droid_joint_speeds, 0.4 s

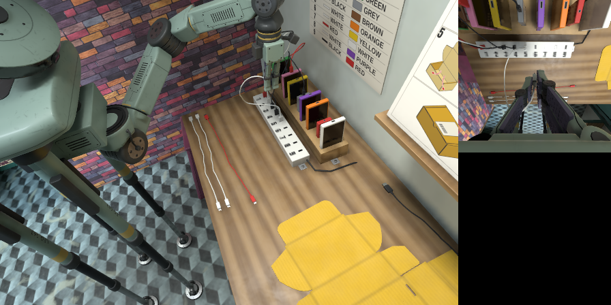R joints -47 117 77 83 59 108 -44, 717 -4 248, -9 -1 -100, 1 -100 1, 7. Torso joints 596. Base. Camera 497 -696 798, 3 66 -75, 94 -28 -20

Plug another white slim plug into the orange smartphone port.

[0.97, 0.09, 0.71, -1.45, 0.02, 0.27, 0.63, 0.95, 0.000, 0.000, 0.000, 0.000]
